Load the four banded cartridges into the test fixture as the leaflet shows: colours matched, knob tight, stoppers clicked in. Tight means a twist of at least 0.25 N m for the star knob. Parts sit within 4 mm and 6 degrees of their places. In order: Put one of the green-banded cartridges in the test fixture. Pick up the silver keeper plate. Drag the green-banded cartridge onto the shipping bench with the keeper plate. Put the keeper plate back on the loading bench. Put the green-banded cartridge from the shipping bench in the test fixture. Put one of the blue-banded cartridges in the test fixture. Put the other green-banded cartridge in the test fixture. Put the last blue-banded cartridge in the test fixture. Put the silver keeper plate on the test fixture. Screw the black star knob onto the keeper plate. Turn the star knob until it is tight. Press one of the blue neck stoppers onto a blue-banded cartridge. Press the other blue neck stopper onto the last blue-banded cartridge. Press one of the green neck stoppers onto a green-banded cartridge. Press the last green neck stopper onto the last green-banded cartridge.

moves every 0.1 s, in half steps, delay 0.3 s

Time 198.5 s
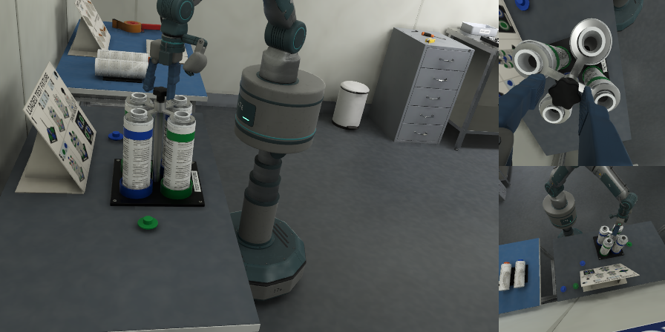C529 R460629579499600498599501483059e511526651

R492498515500434500500
R490498512500452500500
R491496504500470500500
R494496501501486502460
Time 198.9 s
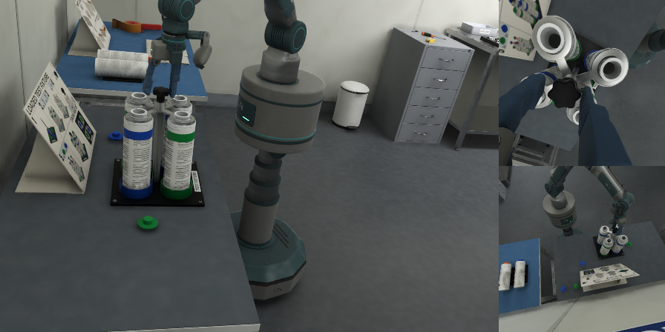C529 R459629583499600499589502545059e511524653

R494496501501496502460
R496496500500498500460
R496496500498500501490
R496496500500502500490
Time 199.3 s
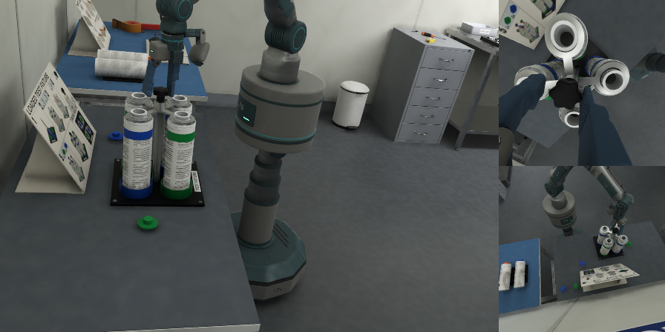C529 R458629583499600499581501558049e510525653

R496496500500502500490
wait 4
R496496497498520501500
R499496494498540501500
R499496489498560501500
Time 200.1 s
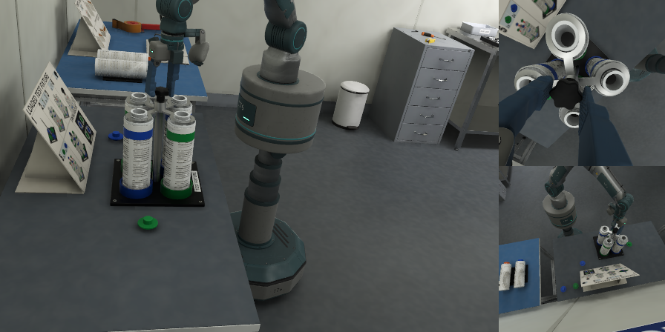C529 R458629583499600499581501559048e510525653

R498496487498580501500
R497496484498598501500
R491496482498612501500
R487496482498618501500
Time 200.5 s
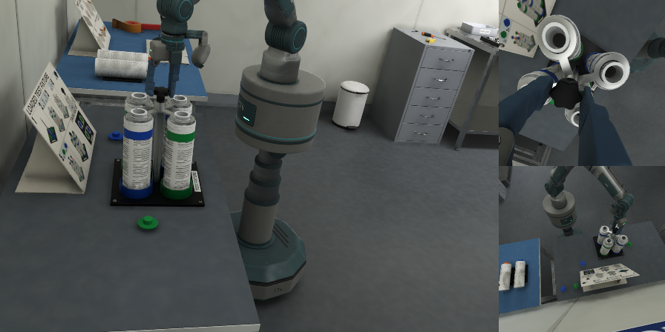C529 R459629582499600499596501529048e510526652

R481496485498620501500
R478496491498620501500
R475496494498618501500
R473496500498618501500
